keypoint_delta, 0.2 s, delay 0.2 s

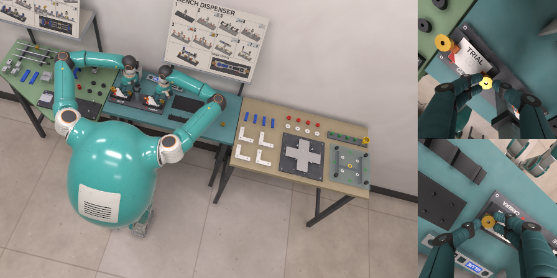R -43 1601 1103, -5 100 -2, -89 -5 -46, 20, tips 0 -19 145, 12 18 146, -12 18 146. L -222 1599 1141, -4 100 -3, 86 5 51, 15, tips 0 17 145, 12 -16 145, -12 -16 146. Base. Camera 2462, 12 87 48, 99 -13 0

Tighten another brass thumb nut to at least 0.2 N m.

R494500505483500518533500468t500500500i500502500m500502500 L495500503489501514526500474t500502500i500497501m500498500 B500500500
